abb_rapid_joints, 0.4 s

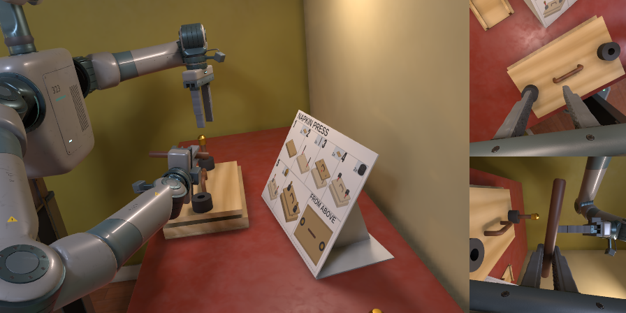R joints 48 60 -79 131 -6 12 -18, 433 -35 228, 15 99 -1, 15 -1 99, 16. L joints 90 42 -77 128 99 -99 66, 459 171 258, -2 -2 -100, -36 -93 3, 59. Torso joints 751. Base. Camera 557 -965 565, -2 93 -36, 99 -3 -14
T_ROB_R: MoveAbsJ [47.6,59.9,-79.1,130.8,-6.3,11.9,-18.5], vmax, fine, tool0;
T_ROB_R: g_MoveTo 16.5;
T_ROB_L: MoveAbsJ [89.8,42.4,-76.7,128.2,99.2,-99.3,65.9], vmax, fine, tool0;
T_ROB_L: g_MoveTo 58.6;
Set_torso [750.8];
Set_base [0.0,0.0,0.0];

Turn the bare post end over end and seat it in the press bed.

T_ROB_R: MoveAbsJ [51.6,60.1,-84.2,130.4,-1.2,11.5,-9.4], vmax, fine, tool0;
T_ROB_R: g_MoveTo 0.2;
T_ROB_L: MoveAbsJ [87.7,41.5,-74.5,132.2,94.4,-95.1,53.2], vmax, fine, tool0;
Set_base [0.1,-0.1,0.0];
